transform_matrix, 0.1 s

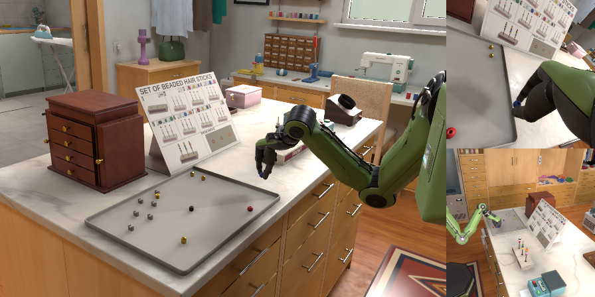R 472 -338 79, 7 -3 -100, 68 -73 7, 3, tips 15 34 125, 16 60 125, 7 44 67, -10 41 59. Base. Camera 279 697 551, 27 -89 -36, -95 -31 4
matrix: 0.726 0.684 0.073 0.472 0.687 -0.726 -0.034 -0.338 0.030 0.074 -0.997 0.079; gripper: 0.003; thumb: 0.015 0.034 0.125; index: 0.016 0.060 0.125; middle: 0.007 0.044 0.067; ring: -0.010 0.041 0.059
base: 0.000 0.000 0.000

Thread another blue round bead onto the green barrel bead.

matrix: 0.791 0.610 0.046 0.476 0.610 -0.783 -0.121 -0.390 -0.037 0.124 -0.992 0.102; gripper: 0.000; thumb: 0.016 0.043 0.123; index: 0.017 0.052 0.123; middle: 0.007 0.044 0.066; ring: -0.010 0.042 0.058
